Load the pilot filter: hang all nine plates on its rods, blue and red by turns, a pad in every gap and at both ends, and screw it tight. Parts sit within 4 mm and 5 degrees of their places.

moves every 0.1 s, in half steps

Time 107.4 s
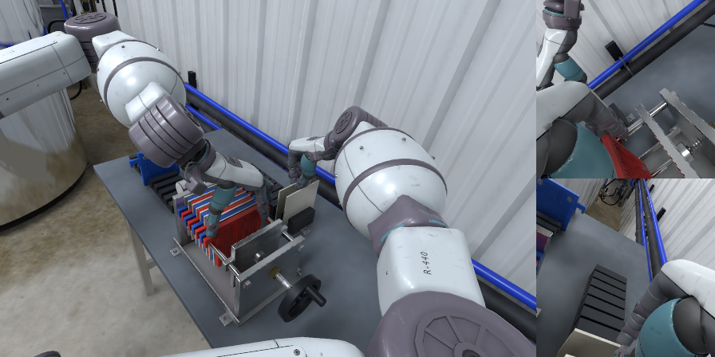C536 R532615406495600508452491587000t522548653i525568655m509554592e539562269 L496608361502600501417502445108t522507653i529385658m506371654e404547440

R500484500t501511496i502490496e499482504 L500504500t499500500i500499500m500499500
R500470500m500500496e499478504 Lt499500500i500497499
R498458500t501510497i501490497m500500496 L498498500t499500500m500499500
R498448498m500500496 L498496500t499501500i500497499m500499500
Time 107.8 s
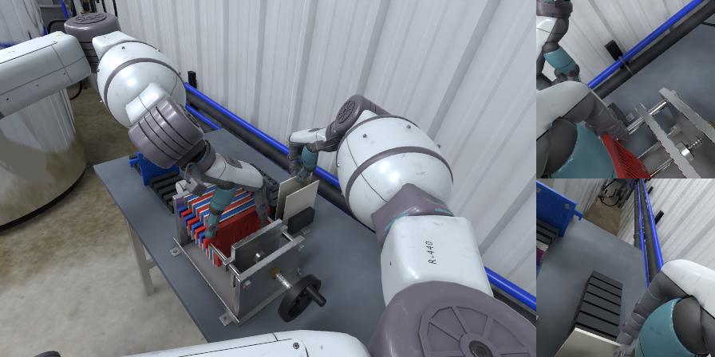C536 R532610406495600508452491587000t522549652i525568654m509554587e539559270 L496609362502600501417502445110t522509653i529387658m506370654e404547440

R500434500m500500496 L500492500t499503500i500492498m500497499
R502428500e496464503 L500482500t499508497i500486496m500494497
R500430500m500500496e495462507 L500470500t500512495i500479492m500492495e494478499
R500430500e495466507 L497460505t500509496m500495497e488470500
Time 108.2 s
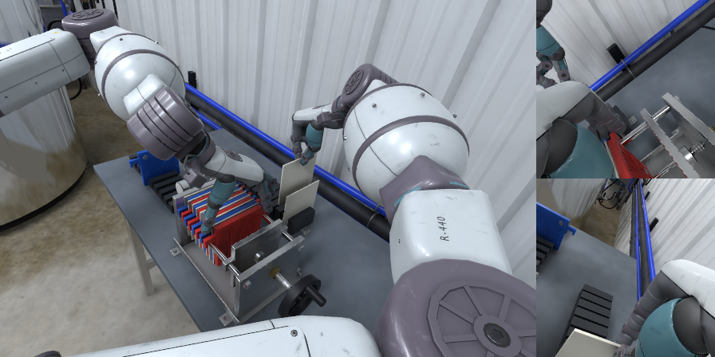C536 R532593406495600508452491587000t521549653i525567655m509554582e538553270 L496604362502600501417503445119t521518649i529372654m506362650e404545440

R500428500e495466507 L490452512t500504498i501489495m500499499
R495434493498498500500m500501498e494472503 L469458534m500502501
R492434487500496500500e496472499 L451464559
R486438478500494500500 L438482575
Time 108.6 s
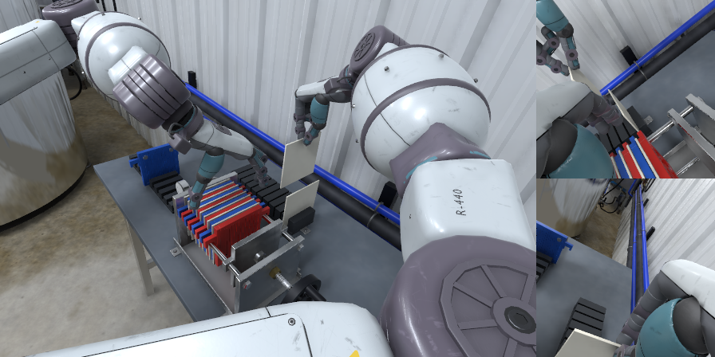C536 R531578404495600508451490586000t521549653i525567655m509555579e537546270 L488595371502600501417503445119t521520648i530365650m506363651e393540443

R478448467500492500500m500501499 L429494581
R474462454502490502500 L429500583e380514533
R472474444502490502500 L431500581e377514527
R469488438500490502500 L430500579e377520519
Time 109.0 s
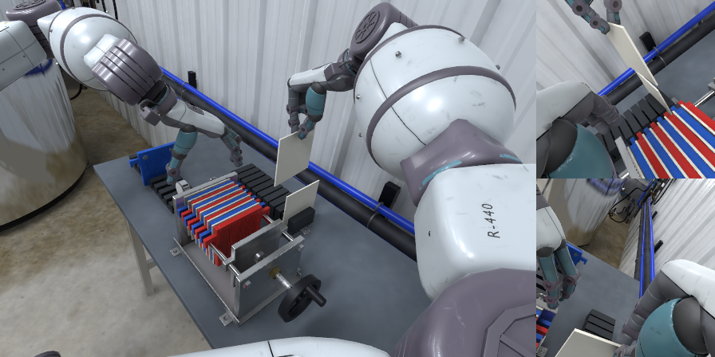C536 R526571395494599509445489583000t521549653i525567655m509555579e537544262 L474595386503600501417503445119t521520648i530365650m506364651e367544451

R467496439500490502500 L429500583e372524513
R468500441501490504500 L429500585e371522506
R468498441501488504500 L429498583
R467504439500488502500 L429500581500498502500
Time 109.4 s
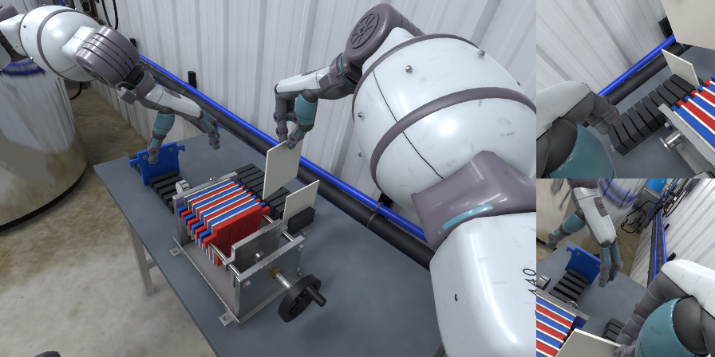C536 R517570381492599510438487578000t521549653i525567655m509555578e538546250 L457595406502600501417503445119t521520648i530365650m506364651e339550453

R467502437500490502500e497508448 L431500581
R467502437501490504500e497506444 L431502583e383526477
R467502439501490504500e495510448 L431504583e388520472
R467498439500490502500e496510450 L432514580e393522465
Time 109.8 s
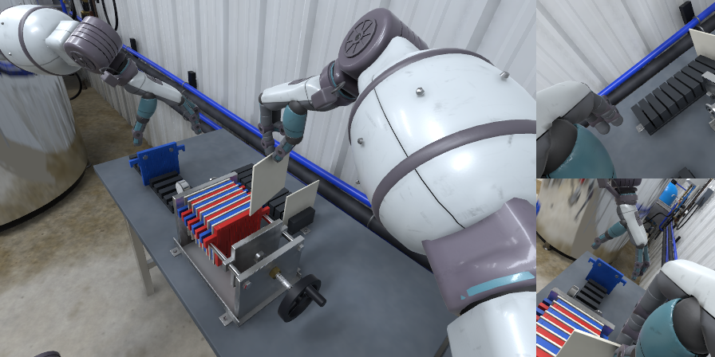C536 R511570369491599511434486574000t521549653i525567655m509555578e537547238 L444595422502600501417502444119t521520648i530365650m506364651e313556448

R467504439500490502500e494514454 L433536574
R471502448501490504500e493508459 L446542564
R477502457501492504500 L458544552
R484502468500494502500 L470538538
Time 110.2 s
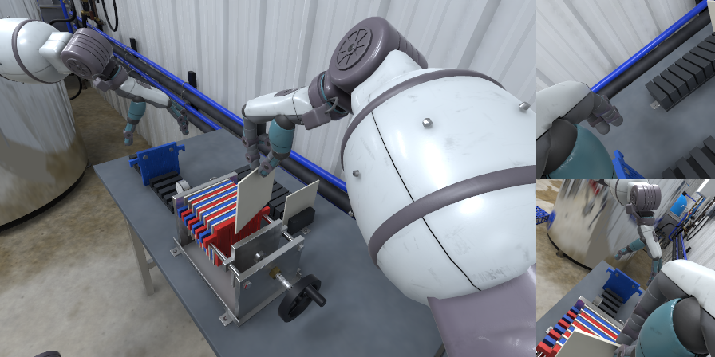C536 R504571357489599512429484569000t521549653i525567655m509555578e535550228 L431605437502600501417502444119t521520648i530365650m506364651e296563442

R490498479 L480526524
R496500490 L490514512
hold
hold
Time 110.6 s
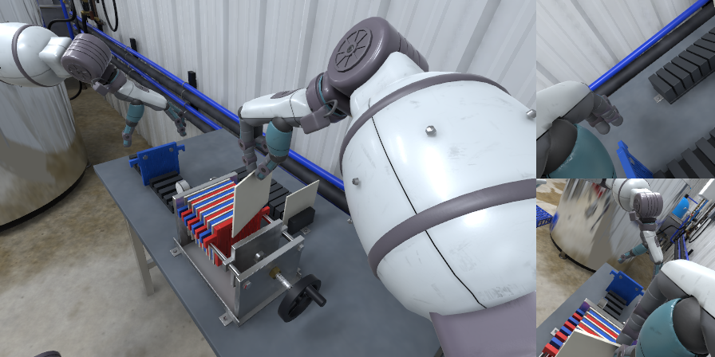C536 R503570355488599511428484568000t521549653i525567655m509555578e535551226 L429607440502600501417502444119t521520648i530365650m506364651e292564440

hold
R498522502500498502500 L498520498
R494546503503496504500 L498538498502500500500
R495576507501496504500e503530493 L500540498e498504498
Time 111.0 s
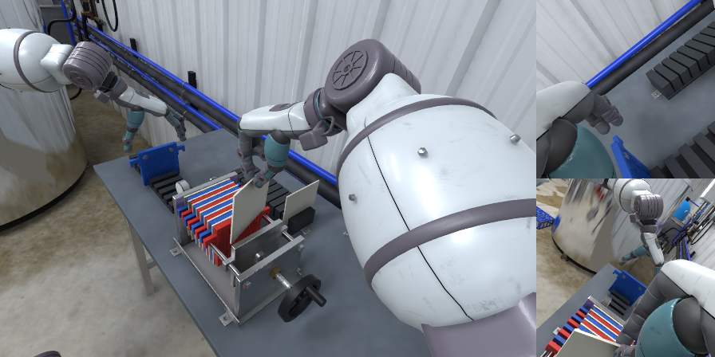C536 R502577356487598512428482567000t521549653i525567655m509555578e535553226 L429612439502600502417502444119t521520648i530365650m506364651e291565440

R495594509500502502500e501530492 L500530500
R493602507500516502500e498534474 L500522500
R493602505500530502500e492526467 L500516500t500498501i500501501m500501501
R492586503500538502500e490520463 L498510498t500494503i500504503m500505503
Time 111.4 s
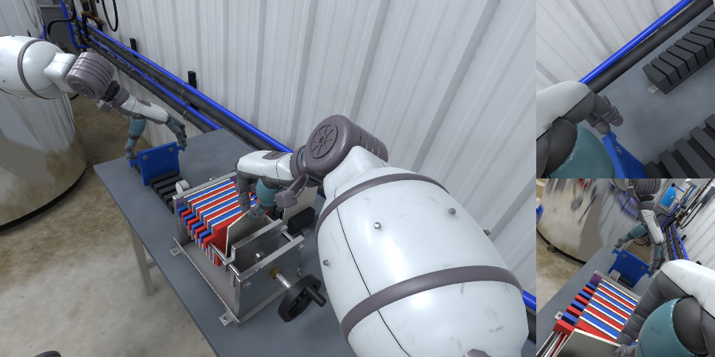C536 R501597357486598512436482574000t521549653i525567655m509555578e535560222 L429617439501600502417502444119t521520649i530365650m506364651e291566439

R492562503500538500500 L500502500t500491504i500508504m500508503
R494544501500528500500 Lt500490503i500510503m500510502
R498524502502516500500t501508497i501493497 Lt500489502i500511502m500511501
R500514502t500503499i500497499 Lm500501500
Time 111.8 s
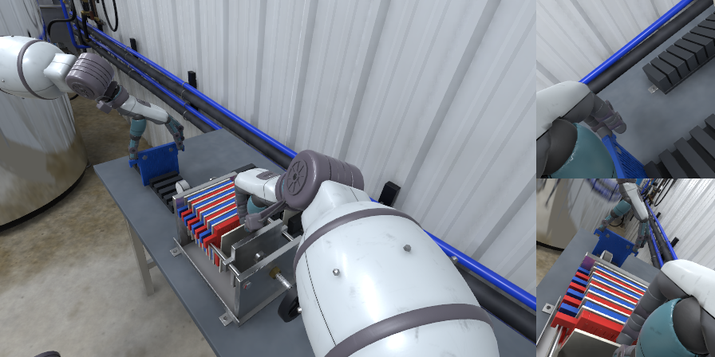C536 R500607358489598515452482586000t521549653i525567655m509555578e533562217 L429617439502600502417503444115t521510652i530376655m506373654e291566439

R500506500500502500500t500499500i500501500 Lt500507498i500505500
R500500500 Lt500504499i500500501m500503501
R502498500502498502500t500499500i500501500 Lt500499500i500502501m500506501
R502494498511490506500t500499500 Lt500490502i500506501m500507500
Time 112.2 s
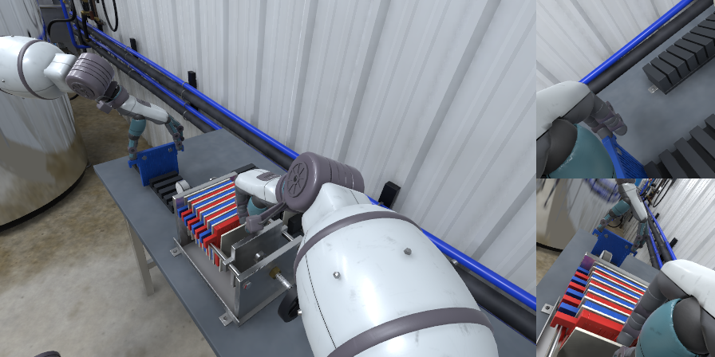C536 R501607358488598516452480585000t521547653i525569655m509555578e533562217 L429617439502600502417503444114t522512652i530381656m506375655e291566439

R501492494520482513500t500497500i499503500 L500498500m500505500
R499492494527478516500t500495500i499505500m500499503 L500488498t500487504i500509500m500511500
R496492501527480518500m500500505 L500476500m501513501
R488494512521484515500m500497507 L500454500i500505499
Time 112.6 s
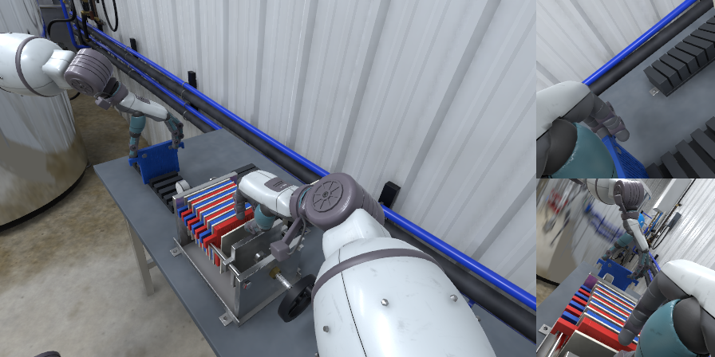C536 R500605358476592530444462574001t521543653i524573655m509555581e532570213 L429615439502600502417503444107t522510653i530390656m505374654e291565439

R481496521514488508500m500499508e507514515 L500434502t499488503
R483498519507494503500m500501505 L500412502
R490496512m500501505 L500396500
R496488503 L503390495
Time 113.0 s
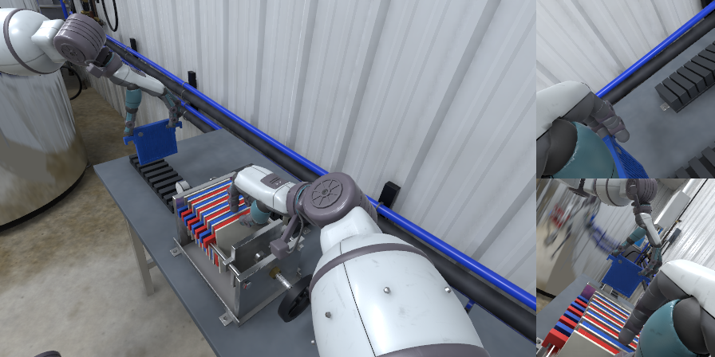C536 R496604362471589534442455568002t521542653i524574655m509554590e533572216 L428594439502600502417503444106t522510653i530392655m506374654e292562440

R500478500m500500503 L509392490e528464511
R510470509496502499500m500500502 L521400478
R520468521493504495500 L536414461
R540476542491506493500 L555446442t498489502
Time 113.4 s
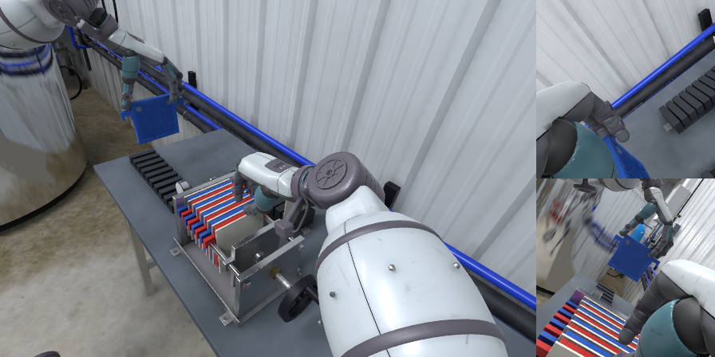C536 R498599364473591532442458570002t521542653i524574655m509554592e534569219 L432576434502600502417503444106t522510653i530392655m506374654e301555444

R557486559486508492500e517472566 L567470428e592454527
R567494570484510491500e519466578 L572490421e597452524
R569498573486510488500e516466581 L571496419e601460521
R569500573486510488500e512470583 L571500417e606460516
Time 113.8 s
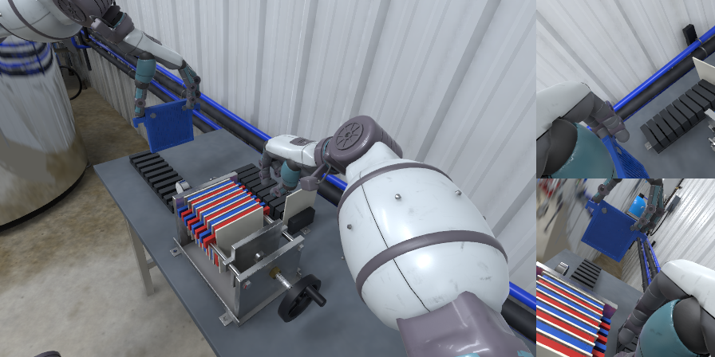C536 R514597379481596523445471578002t521542653i524574655m509554593e538563235 L449572416501600502417502444106t522510653i530392655m506375654e322545449

R569500573486510488500e509468588 L571500417
R569510573486510488500e505470588 L571500417
R567522572485510486500 L571500417
R557528561488510488500 L571500419
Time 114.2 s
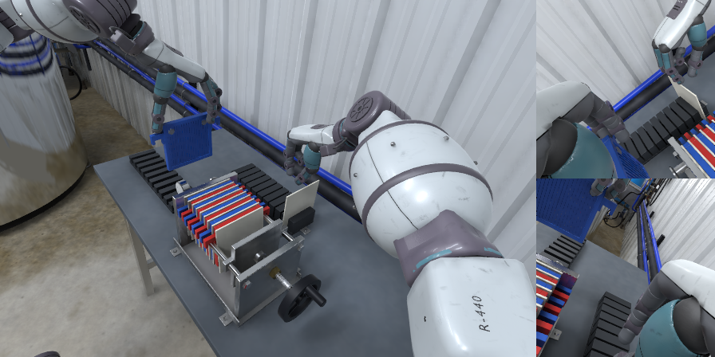C536 R529600394489599512448484584002t521542653i524574655m509554593e539557254 L465572398501600502417502444106t522510653i530392655m506375654e347536451

R547532551490508490500 L571500419
R535528537492506491500e498492547 L571498417e614466479
R522520525495506493500 L571500415e613464471
R512508510 L569498417e612468465
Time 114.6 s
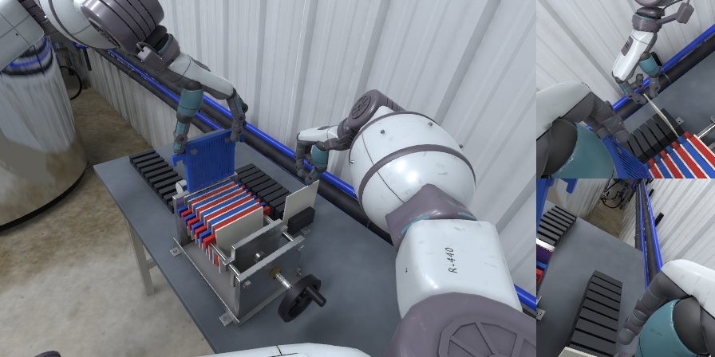C536 R536605401494600507452491587002t521542653i524574655m509554593e539556265 L480572380501600502417502444106t522510653i530392655m506375654e372529446

L571496417e609472461
L571500417e608474453
L569500419e601478450
L561500429e586484455
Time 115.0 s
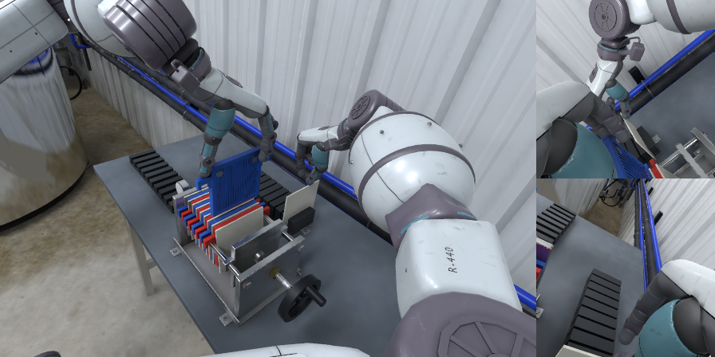C536 R536606401495600507452491587002t521542653i524574655m509554593e539556265 L496572362501600502417502444106t522510653i530392655m506375654e396523436

L551500443e570486458
L536498459e550492469
L522498472
L510500488
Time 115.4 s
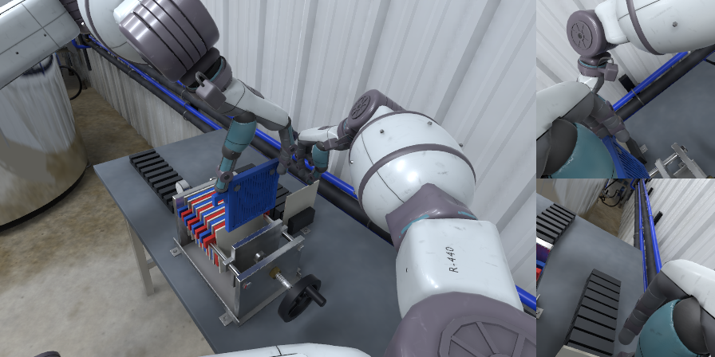C536 R536605401495600507452491587002t521542653i524574655m509554593e539556265 L503572354502600502417502444106t522510653i530392655m506375654e407521429

hold
hold
hold
R502518500 L494518503
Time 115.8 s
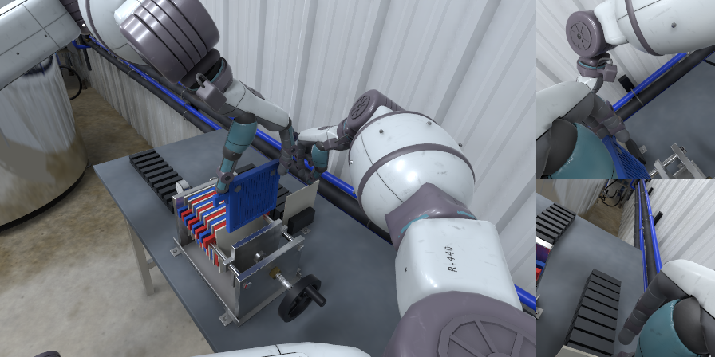C536 R536606401495600508452491587002t521542653i524574655m509554593e539556265 L503572354502600502417503444106t522510653i530392655m506375654e408522429

R502536502 L491544508498502500500
R502542502 L493574507e501538516
R500532502 L497592507e508540511
R500522500500500502500 L497596505e510548512
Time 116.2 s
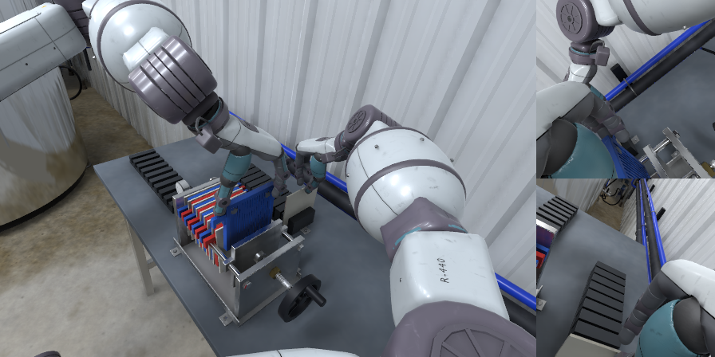C536 R536613401495600507452491587002t521542653i524574655m509554593e539560265 L501589356502600501417502445106t522510653i530392655m506375654e408529432

R500516498i500498500 L493588505e505548515
R500508500500500500500t500503500i500495500 L490570510e500538512
R500504500 L488552510e494528513
Rt500503501i501494500 L491536508
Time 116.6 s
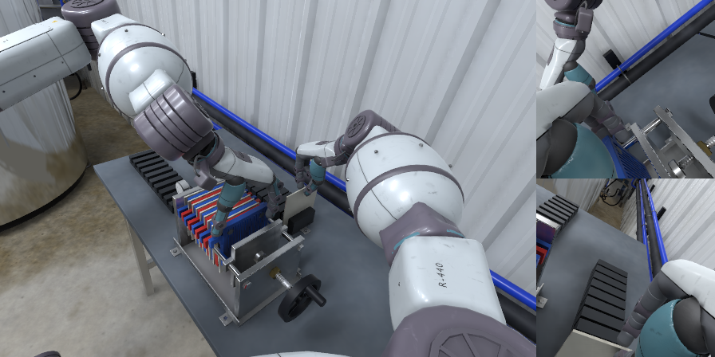C536 R536615401494600507452491587000t521544653i524570655m509554593e539561265 L499603357502600501417502445106t522510653i530392655m506375654e408537435

Rt500503501i501494500 L495528507
Rt500504500 L497518505
Rt500506500 L497514505
Rt500504499i500495499 L496510503
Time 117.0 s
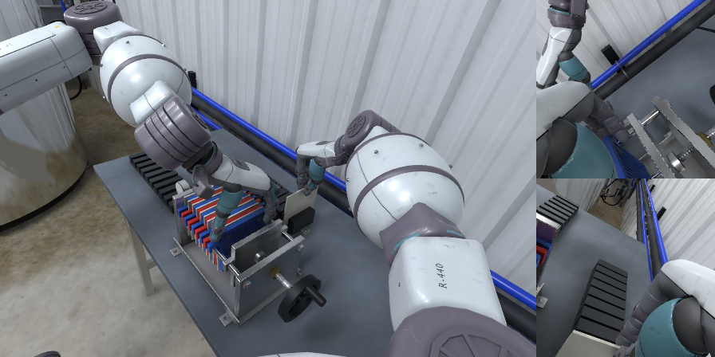C536 R536615401494600507452491587000t521546654i525567656m509554593e539561265 L499607358502600501417502445106t522510653i530392655m506375654e408541436

Rt501508497i501491497m500500497 L498508502t499493502m500510501
R500494500t501511495i502486495m500499496 L500506500t500498501m500503500
R500482500t501512496m500500496 L500504500t500499500m500499500
R500466500t501513496m500500496 Lt500499500i500499500
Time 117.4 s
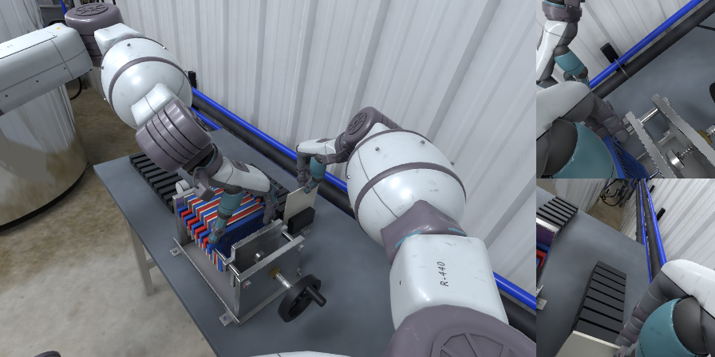C536 R536613401494600507452491587000t521547653i525565655m509554588e539561265 L499609358502600501417502445109t522512652i530392655m506373654e408542437

R500452500m500500496e498474498 L498498500t500499500i500498500m500499500
R500438500t502513496m500500496e496462503 L500496500t501500500
R500424500 L500492500t500503499i500496500m500498500
R498418500m500500496 L500482500t500507498i500491500m500493498
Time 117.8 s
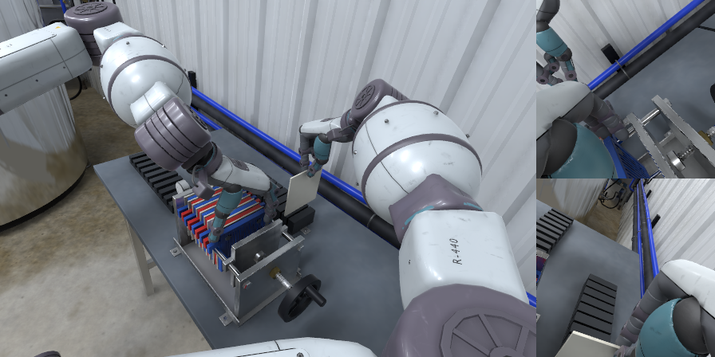C536 R536600401494600508452490587000t521547653i525565655m509554584e539554266 L499608359502600501417502445111t522512652i530390655m505372654e408541437

R500420498e495464505 L500472500t499510496i500484500m500491497e494482499
R500420498m500500497e494462503 L497458505t499509495i500481497m500490495e488472498
R495420495m500501498e494464501 L488450512t500505496i500485494e476468502
R485426484498496500500e494470491 L470452536t500501499i500492496m500498499
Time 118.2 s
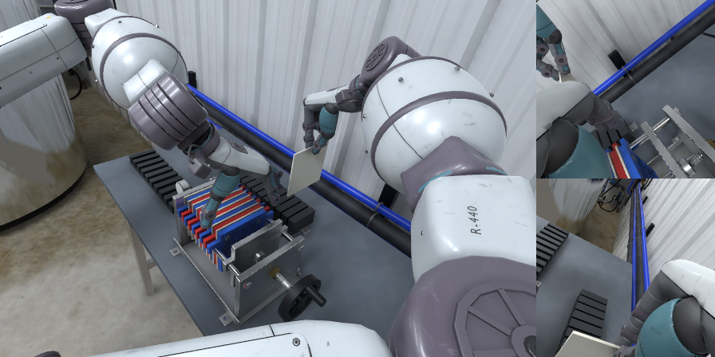C536 R536583400494600508452490587000t521547653i525565655m509554580e537546266 L498599360502600501417502445119t522523647i530369653m505361650e405536437

R477434471498494500500m500502498e495470485 L449462559t501498501i500495497m500501501
R469448459500492500500e498480462 L434474578m500502501
R460466446500492500500e500490453 L425490586m500503501
R457476440500492500500e500494441 L428490587t499499500
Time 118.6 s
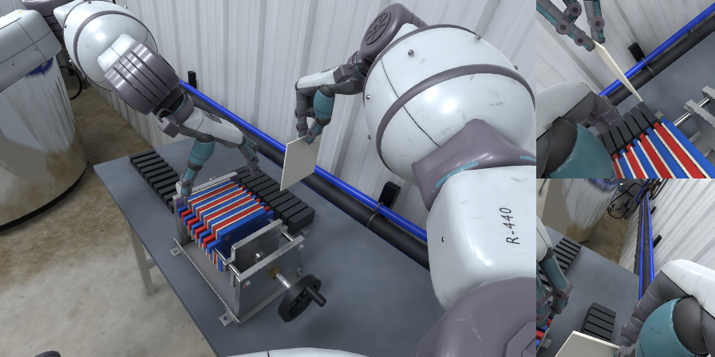C536 R528571390494600507447491584000t521547653i525565655m509556578e537542259 L483594378502600501417502445119t522521648i530364650m505363651e383536446

R452492435498494500500e500500439 L427496585
R452498433498492502500e500506437 L427494585
R452502435498492502500e498508441 L425496586
R453500437498492502500e497506444 L428492587
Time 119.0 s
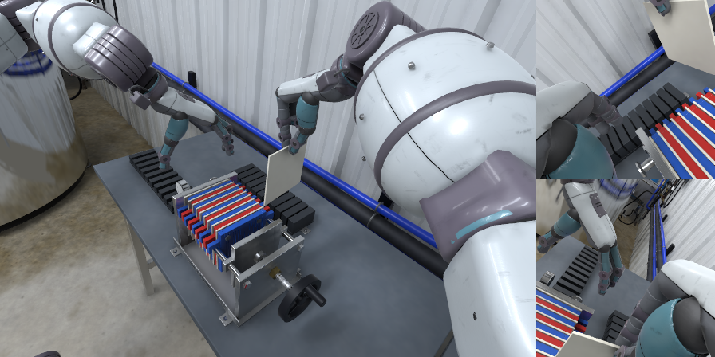C536 R518570376494600507442491581000t521547653i525565655m509556578e537542246 L467592396502600501416502445119t522520648i530364650m505364651e354541452

R452502435498492500500e495504446 L427494585
R452500435498492500500e495508444 L427492585
R454500435500492502500e493508444 L427494585
R460500442498494502500 L436498576
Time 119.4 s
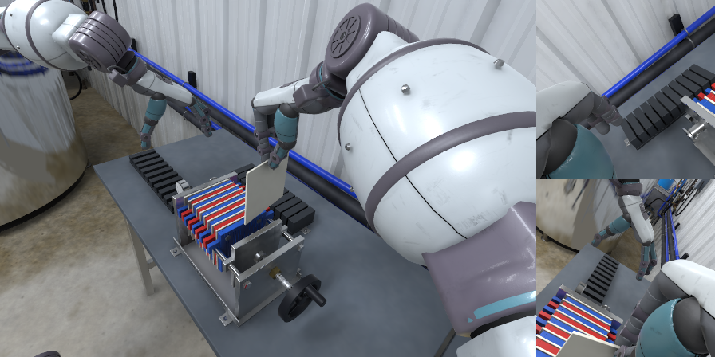C536 R508570362494600507438491578000t521547653i525565655m509556578e535544233 L451591415502600501417502445119t521520648i530364650m505364651e327548451

R466500453498494502500 L446500564
R476502468 L460500549
R486504478 L473500535
R492502489 L487500516
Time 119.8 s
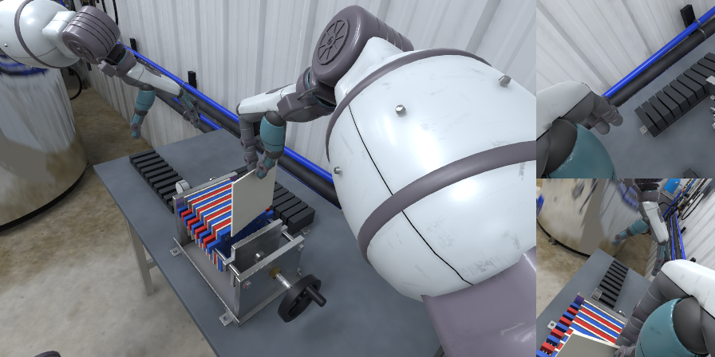C536 R503571356493600506437491577000t521547653i525565655m509556578e534545227 L443591424502600501417502445119t521520648i530364650m505364651e312553448

R497500496498498500500 L497500505
hold
hold
R500520502502502502500
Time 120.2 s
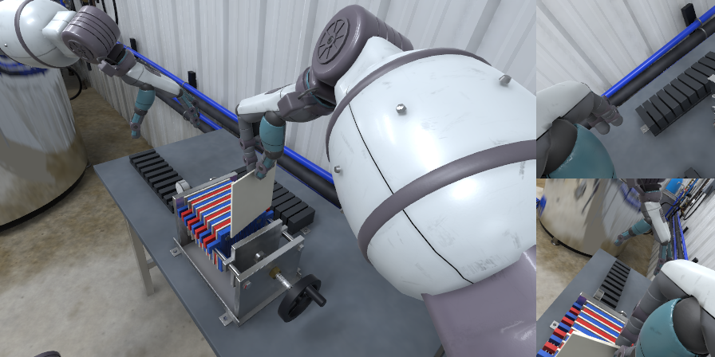C536 R503571356493600506436491576000t521547653i525565655m509556578e534545227 L443591424502600501417502445119t521520648i530364650m505364651e311553448

R498542502504504501500e499516484
R498568502e500520488
R498584502500504500500e502528488
R497592505500516500500e499526482
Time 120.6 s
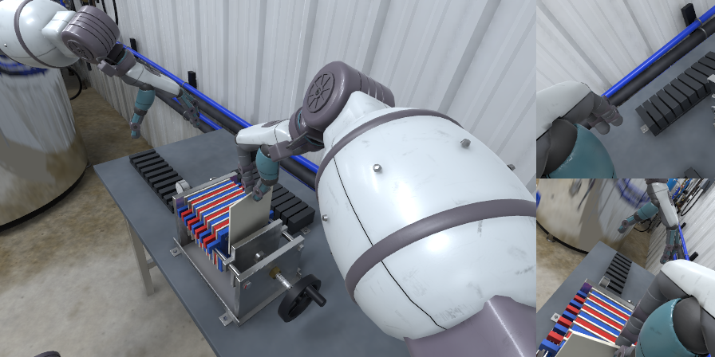C536 R502586357493599507439490579000t521547653i525565655m509556578e534550224 L443591424502600501417502445119t521520648i530364650m505364651e311553448

R497588505502528500500
R494572501502528500500
R494556501502518500500
R498538502502508500500
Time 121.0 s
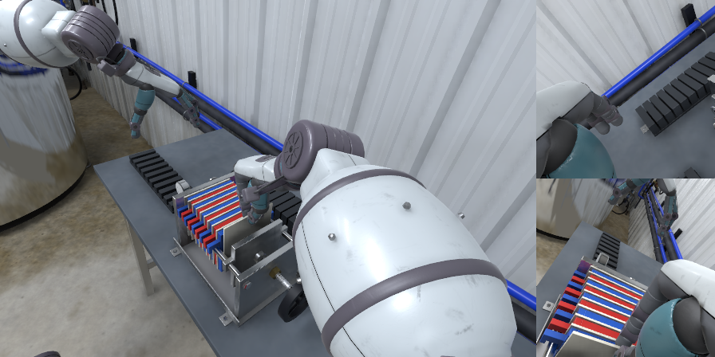C536 R501601357494599508453490588000t521547653i525565655m509556578e534554220 L443591424502600501417502445119t521520648i530364650m505364651e311553448

R500524502t502509497i502491497
R500512502t501503499i501497499
R500506500t500499500i500501500
hold
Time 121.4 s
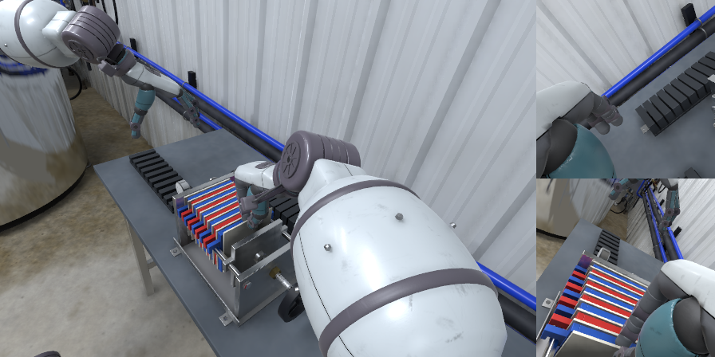C536 R501604358494599509453489588000t521546653i525566655m509556578e534556220 L443591424502600501417502445119t521520648i530364650m505364651e311553448

R500496500t500499500
R500488500t500499500i500501500e498486500 Le500500500
R500480498498502500500e498484500
R503474495496508501500t500496500i499505500m500500501
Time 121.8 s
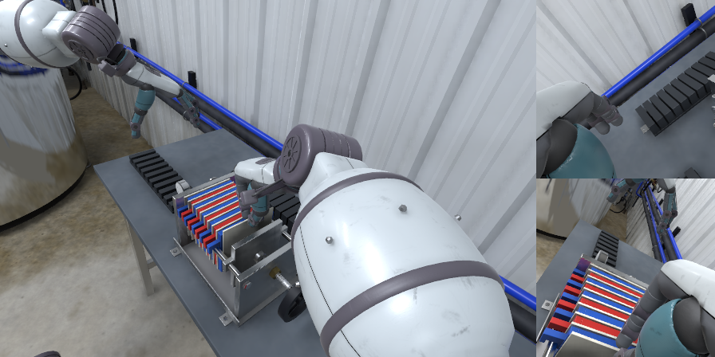C536 R501601357494599509454490588000t521544653i525568655m509556578e534554220 L443591424502600501417502445119t521520648i530364650m505364651e311553448

R510474488494516501500t500493500i498509500m500499506
R522480474492524503500m500500507
R532488462490530504500t500498500i499505500m500499509
R537494455489534504500m500500505
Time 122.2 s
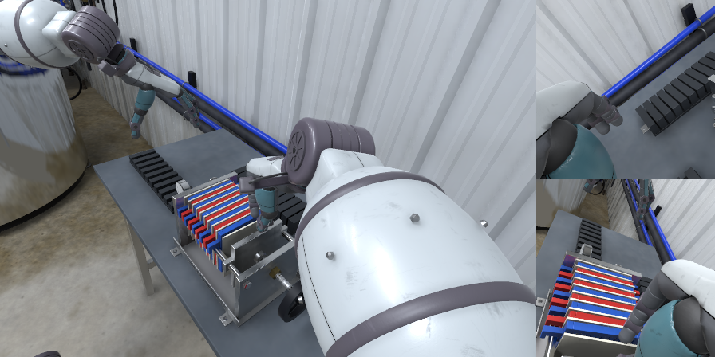C536 R507597351493600503472495596007t521539653i523576655m509555587e531553214 L443591424502600501417502445119t521520648i530364650m505364651e311553448

R539496453489536504500e480494455
R541498453489538504500m500500503e478492453
R541500453487538504500 Le500498500
R540500451487536504500
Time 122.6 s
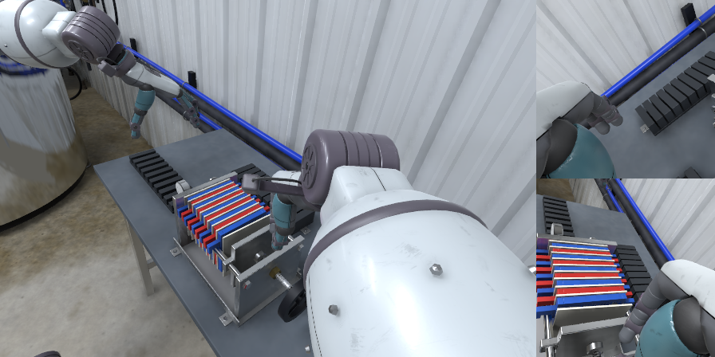C536 R514597341489599497497502600007t521539653i523577655m509555591e527552204 L443591424502600501417502445119t521520648i530364650m505364651e311554448

R541498453489536504500m500500502
R540504451487536504500
R541502453487536504500
R541506453487536504500
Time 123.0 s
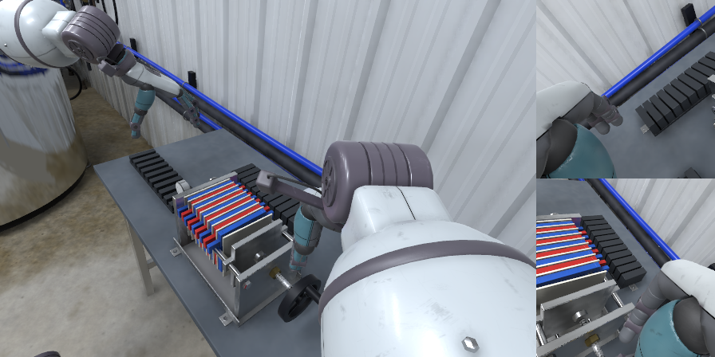C536 R524597329483598492527513595007t521539653i523577655m509555592e523553196 L443591424502600501417502445119t521520648i530364650m505364651e311553447

R541510453487536504500
R539520455487536504500
R535528457486536502500
R534536460486536502500e493522485
